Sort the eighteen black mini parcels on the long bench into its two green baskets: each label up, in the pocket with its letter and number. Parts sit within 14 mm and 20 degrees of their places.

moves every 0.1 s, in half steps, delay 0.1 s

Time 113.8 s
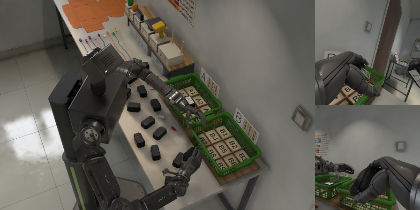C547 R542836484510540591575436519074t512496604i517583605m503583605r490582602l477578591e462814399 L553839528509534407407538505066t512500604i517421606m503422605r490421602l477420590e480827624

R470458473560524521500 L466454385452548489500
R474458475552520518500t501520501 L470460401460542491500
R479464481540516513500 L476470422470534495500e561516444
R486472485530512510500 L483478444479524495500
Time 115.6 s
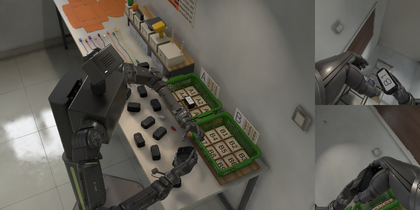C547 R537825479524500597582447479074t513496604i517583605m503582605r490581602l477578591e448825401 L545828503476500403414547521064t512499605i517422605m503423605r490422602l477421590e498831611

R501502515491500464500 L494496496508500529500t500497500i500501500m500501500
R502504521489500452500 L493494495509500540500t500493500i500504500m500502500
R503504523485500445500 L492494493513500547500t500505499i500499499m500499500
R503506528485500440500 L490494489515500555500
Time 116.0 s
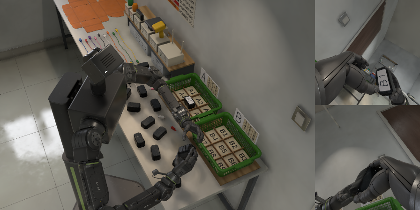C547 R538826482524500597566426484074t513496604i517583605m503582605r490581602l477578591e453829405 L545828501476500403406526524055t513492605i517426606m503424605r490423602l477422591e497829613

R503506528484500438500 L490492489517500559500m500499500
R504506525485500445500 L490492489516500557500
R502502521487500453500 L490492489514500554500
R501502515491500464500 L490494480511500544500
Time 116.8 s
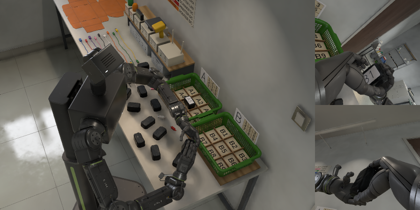C547 R539827487524500597526404494074t513496604i517583605m503582605r490581602l477578591e462833412 L542826494476500403406474524061t513497604i517424605m503424605r490423602l477423591e499832609

L495498485t500487500i500513500m500512500r500512500l500511501
Lt500488500i500513500m500512500r500512500l500512500
Rt500515501i499492501m501494500r500497500 Lt500489500i500499500m500506500r500505500l500511500
R499500503t499505501i500497501m500498500r500499500 L496498502t500498500i500501500m500500499r499500500l500502500
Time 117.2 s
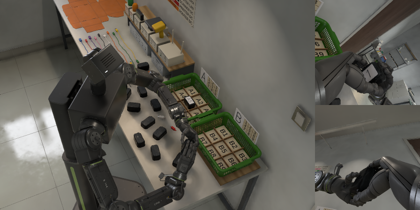C547 R539827487524500597525403494074t515496604i517583605m503582605r490581602l477578591e462832412 L542826492476500403406474523043t513489605i517433605m503433606r490434602l476436592e499833607

R500500504t498500500i500501500m500501500r500501500 Lt500489499i500504500m500501499r500501500
Rt498499500i500501500m500502500r500502500l500501499 L496498502t500483497i500509499m500504499
R499498503t498499500i500501500m500502500r500503500l500502499 Lt501482497i500509499l501500500
Rt498498500i500501500m500503500r500503500l500503499 Lt501481497i500511499m501507499
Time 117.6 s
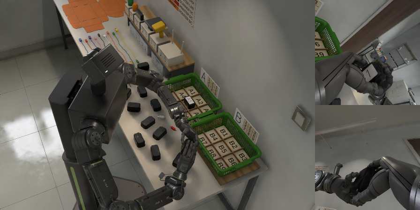C547 R539827488524500597525403494078t514494604i518586605m503584605r490583602l477577591e462833413 L542826493476500403406474523042t513487605i517433605m503432605r490432602l476434592e499833608

R497498499t499495499i500505499m500506500r500507500l499508497 L497500504
R495498489t499491497i500509496m500509498r500510498l499513493 L502500517
R493500481498500501500t499492496i500509495r500508498 L509506531t500482496
R490510489491504505500t499496498i500504498m500504499 L530524541504500500500
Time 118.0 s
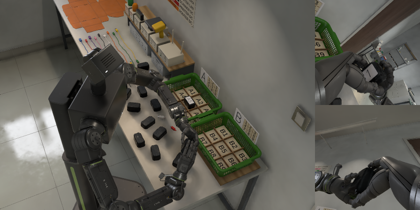C547 R539827486524501597525403494081t513486602i518593602m503592604r490592601l477587586e461832412 L542827495476500403406474524042t513487605i518433606m504433605r490432602l477434592e499831610

R491520509479510508500i500499501l499505497 L547546543509502500500
R493534535469518514500t500501500i500498501 L562562547515502499500
R495542552460524518500t501500500r500501499 L572566553520500499500
R494548564453526522500m500501499l500502498 L581560562534496496500
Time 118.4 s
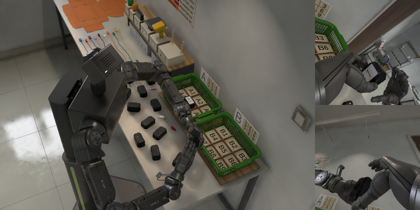C547 R538833490532518593533406507081t513485601i518593602m503594604r490594600l476592583e458831409 L552837503474507404407473523042t513487604i518433606m504433605r490432602l477434592e507816615

R492550567447524523500t500499500 L589550573550492497500e560374503
R492552564441522526500i500501500 L590536580565490496500e543390501
R492552558438518525500l499503498 L588522581575488498500e533410494
R492548551438512525500t500501500l499502498 L582512577581488497500e526432489
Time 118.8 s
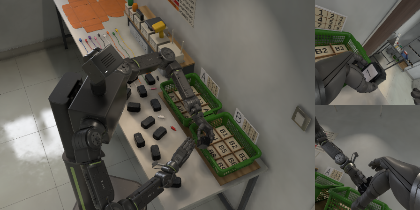C547 R538843502539552576548418531081t513484601i518594602m503595603r490594599l477591584e458831409 L568845516480539410405469508042t513487604i518433606m504433605r490432602l477434592e515796616

R491548545438506525500l499503498 L574506575582486494500
R492546538437500526500l500499500 L567504574580484490500
R491546531437494526500 L562506574579480487500
R493546526437488526500l500499501 L556508575577478483500
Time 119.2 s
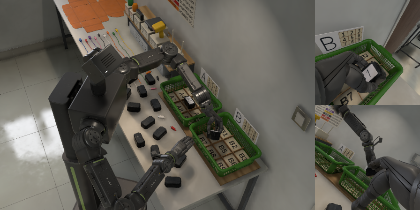C547 R536853508530581550559443557081t513485601i518594602m503595603r490594599l476592583e472822409 L581848531489577437404475485042t513487604i518433606m504433605r490432602l477434592e519789613

R492548524439484526500 L552510575577476479500
R495546521442482527500e606402549 L548510572576476477500e532484457
R496542518447480525500e596408561 L544510569572476474500e532488452
R496534513455482523500 L538510561564478476500
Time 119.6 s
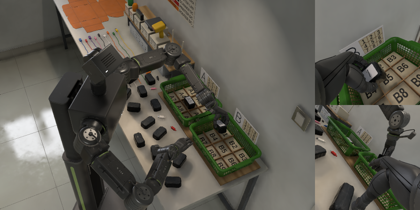C547 R535862511512597521559476577081t513485601i518594602m503595603r490594599l476592583e490806417 L591851546507597477406498465042t513487604i518433606m504433605r490433602l477434592e523786607

R497530511463484519500 L529510553555480476500
R496522509471488515500 L520508539543484483500
R495514507479490511500 L514506527531490486500
R495506503 L504504512519494493500
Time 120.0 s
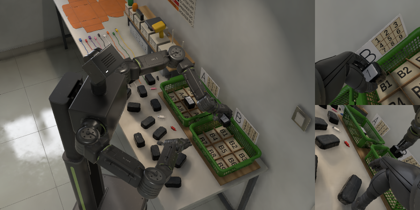C547 R535867513501600502553498585081t513485601i518594602m503595603r490594599l476592583e499796426 L596853555518598506411519458042t513487604i518433606m504433605r490433602l477434592e527786602

L499500503
R497500499
hold
hold
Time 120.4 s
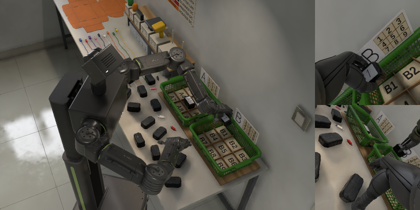C547 R535868513500600500553500585081t513485601i518594602m503595603r490594599l476592583e500795427 L597853556520598510412522457042t513487604i518433606m504433605r490433602l477434592e527787601

hold
hold
L496498497
hold
L496498497
L496498497
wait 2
R497510499 L498514501m499506499r501503499
R497526499 L501532502500502500500
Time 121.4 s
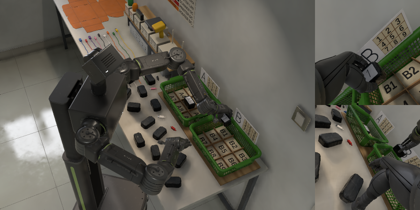C547 R535868513500600500553500585081t513485601i518594602m503595603r490594599l476592583e500795427 L597854556520598510412522458042t513487604i518433606m503433605r490433602l477434592e527787600

R496546502500502500500 L504558503502504499500e505526484
R496562502 L506578504e506536477
R496570502 L505590504502504499500e506544472
R496572502499502498500 L502592504e505548470
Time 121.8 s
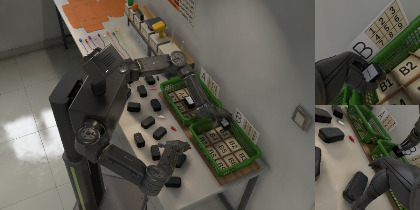C547 R534878513499600500553500585081t513485601i518594602m503595603r490594599l476592583e499802430 L598866557520597510411522459042t513487604i518433606m502433605r490433602l477434592e528793597

R496560502 L498578501e502544474
R497546499t500502501i500495502m500497501r500498501l500495504 L497558499t500486498i500508499m501504500r500502500e502536477
R497526499t500507503i500490503m500491502r500493503l501491506 L496532497t500495500i500503500m500501500r500501500e503520483
R497514499t500511503i500487503m500488502r500489503l501489506 L497516499t500501500i500499500m500499500r500499500l500499500
